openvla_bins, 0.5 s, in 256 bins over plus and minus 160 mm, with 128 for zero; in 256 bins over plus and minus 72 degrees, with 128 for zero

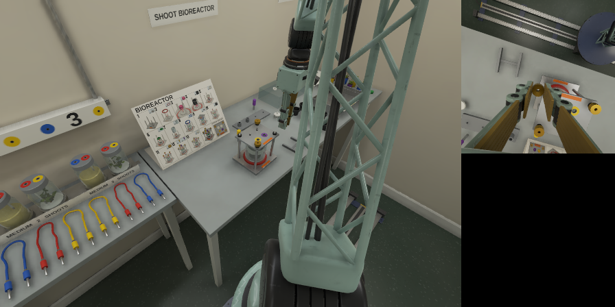R 232 -137 903, 0 72 69, -61 55 -57, 25. Base. Camera 738, 0 -72 -69

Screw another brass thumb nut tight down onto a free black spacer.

116 128 119 128 78 81 32 128 128 128
